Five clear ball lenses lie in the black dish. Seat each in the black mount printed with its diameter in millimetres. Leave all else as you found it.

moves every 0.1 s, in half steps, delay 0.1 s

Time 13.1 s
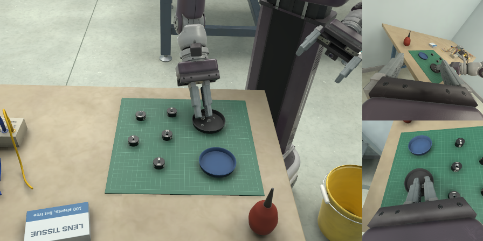C542 R521647414518567428403500476015e514541473 L582613423434514426426476562094e659561432

hold
R501498502500500500495
hold
R499498503500500500497
hold
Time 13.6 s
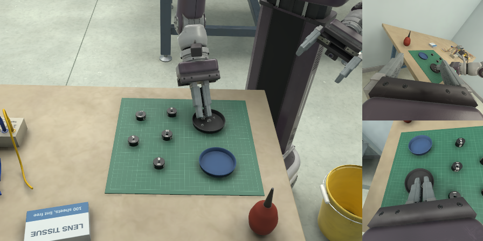C542 R521647414518567428403500476009e514541473 L582613423434514426426476562094e659561432

R499492503
R498480501
R492468495
R479464485497500499500
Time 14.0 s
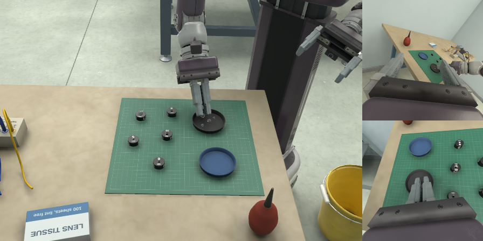C542 R520644413518567428403500476009e514538474 L582613423434514426426476562094e659561432

R467472473494500499500
R462486469494500499500
R466498472
R470500474497500499500
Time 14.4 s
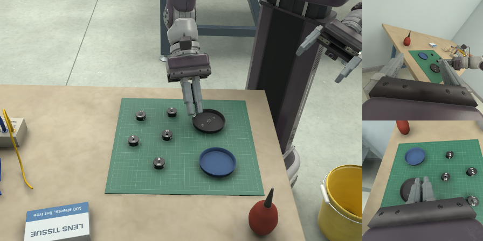C542 R513641407518565426403500476009e510538474 L582613423434514426425476562094e659561432

R478500483
R485500491
R491498496
hold
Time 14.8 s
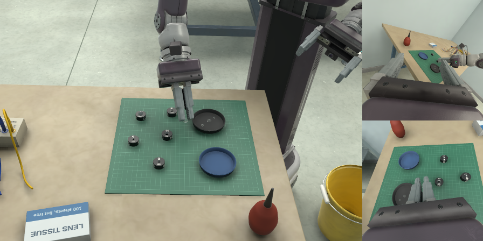C542 R510641404518565426403500476009e508540474 L582613423434514426426476562094e659561432

hold
hold
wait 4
R488500496
R478500490
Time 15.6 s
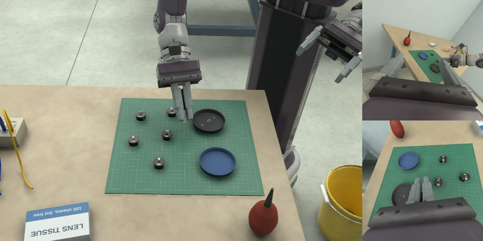C542 R510641404518565426403500476009e508540474 L582613423434514426426476562094e659561432

R473500486
R471500487
R471502487
R475504490
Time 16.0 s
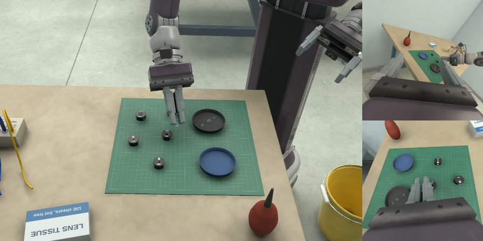C542 R504642401518565426403500476009e505542474 L582613423434514426426476562094e659561432

R481506493
R487510494
R493512500
R497510502
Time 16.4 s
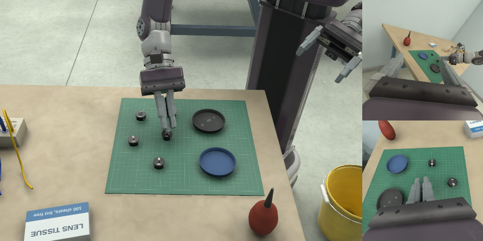C542 R500644399518565426403500476009e502545473 L582613423434514426425476562094e659561432

R499506503
R501504502
hold
hold
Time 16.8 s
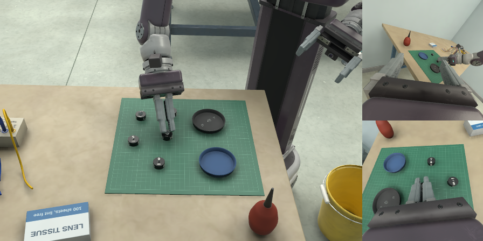C542 R500646398518565426403500476009e502547473 L582613423434514426426476562094e659561432

R499498503
hold
R499498503498500501525
hold
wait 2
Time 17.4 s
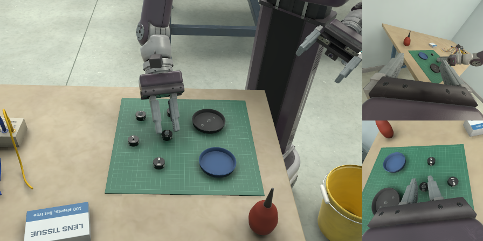C542 R500646398518564425403499476034e502548473 L582613423434514426426476562094e659561432

hold
hold
R499484503
R506470506
R527466516502502499500
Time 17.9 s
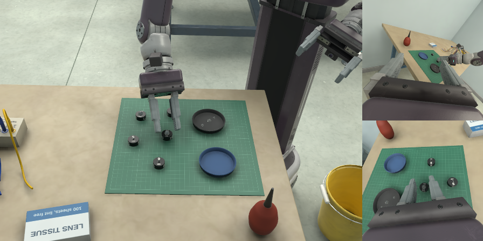C542 R500643399518564425403499476034e503545474 L582613423434514426426476562094e659561432

R550474528502504499500
R564488535503504501500
R569500539503504501500
R566504537503504501500
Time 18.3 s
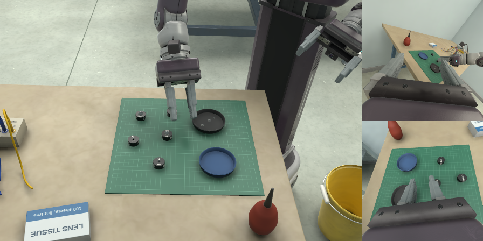C542 R510640404516565426402500479034e508539474 L582613423434514426426476562094e659561432

R555504532503504501500
R545504526
R536502520
R525500513
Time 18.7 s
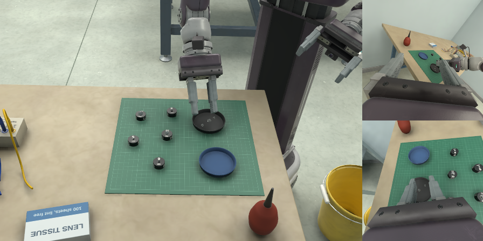C542 R522641410514567427402500481034e517536474 L582613423434514426426476562094e659561431

R515500509
hold
hold
R499498503
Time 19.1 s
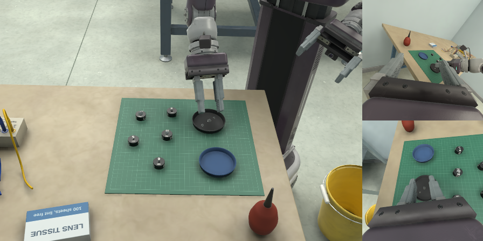C542 R525641411514566427402500481034e520536474 L582613423434514426426476562094e659561432

hold
hold
R499498503500502500500
hold
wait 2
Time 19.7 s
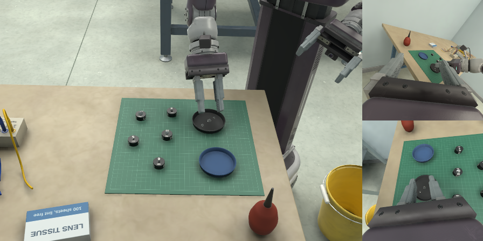C542 R525641411513567427402500482034e520536474 L582613423434514426426476562094e659561432

R500508500500500500480
R500518500
R501520502
R501518502
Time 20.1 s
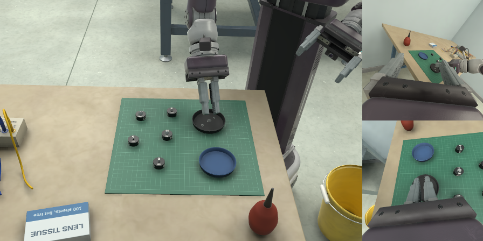C542 R525643411513567427402500482014e520538474 L582613423434514426426476562094e659561432

R499516503
R499512503
R499506503
R499504503
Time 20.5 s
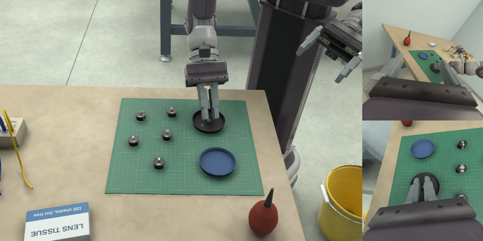C542 R525647411513567427402500482014e520541473 L582613423434514426426476562094e659561432

R499502503
hold
hold
R499498503500500500496
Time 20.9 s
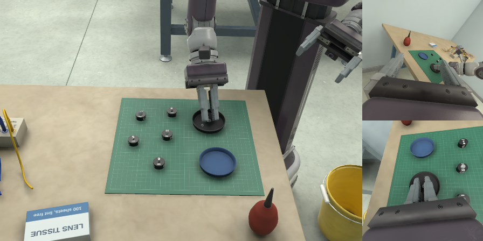C542 R525648411513567427402500482014e520542473 L582613423434514426426476562094e659561432

hold
R501498502500500500497
hold
R499496503
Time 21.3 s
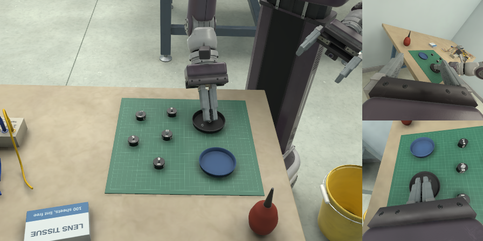C542 R525648411513567427402500482007e520542473 L582613423434514426426476562094e659561432

R499486503
R498474504500500500497
R487466510
R473466517
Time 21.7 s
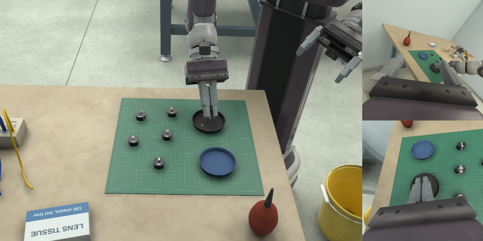C542 R524644411513567427402500482006e520540473 L582613423434514426426476562094e659561432

R464478525500498500500
R462494526502498499500
R466502521
R473502517
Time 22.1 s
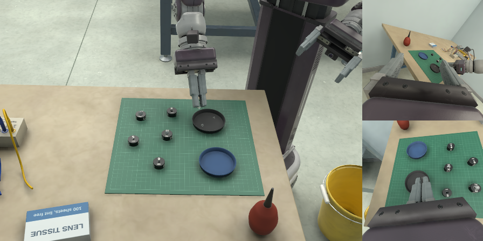C542 R517641416514567427402500481006e514535476 L582613423434514426426476562094e659561432

R481500514
R487498510
R494498506
hold
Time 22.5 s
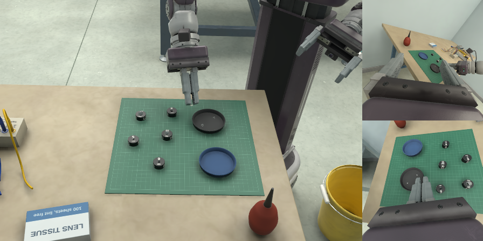C542 R513641418514567428402500481006e510535478 L582613423434514426426476562094e659561432

hold
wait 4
R487500501
R473500503
R467500504
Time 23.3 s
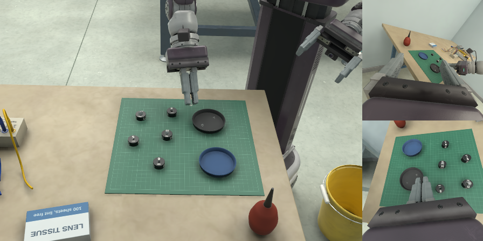C542 R512641418514567427402500481006e508535478 L582613423434514426426476562094e659561432

R467502504
R468502501
R471504502
R478508502
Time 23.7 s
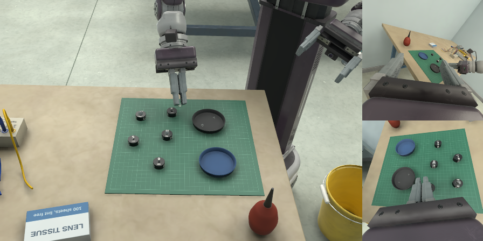C542 R505642418514567428402500481006e505536479 L582613423434514426426476562094e659561432

R485512502
R491510501
R497510502
R499508503
